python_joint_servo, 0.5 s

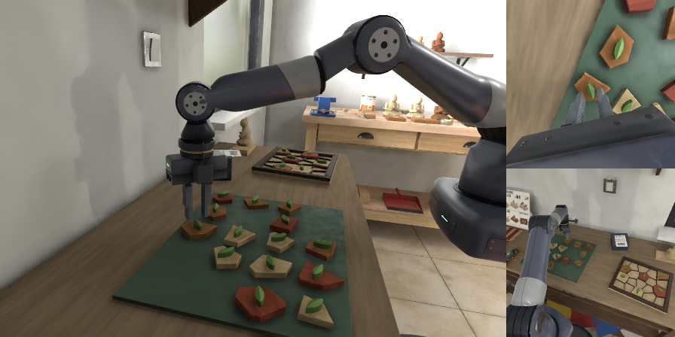R joints -21 75 29 0 76 67, 678 243 56, 0 0 -100, -71 -70 0, 24. Torso joints 535. Base. Camera 424 788 344, 24 -92 -30, -96 -26 5
arm.servo_j([-0.374, 1.311, 0.510, -0.002, 1.320, 1.163])
arm.gripper.move(0.024)
torso.move(0.535)
base.move(0.000, 0.000, 0.000)

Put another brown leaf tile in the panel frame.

arm.servo_j([-0.375, 1.339, 0.515, -0.002, 1.287, 1.164])
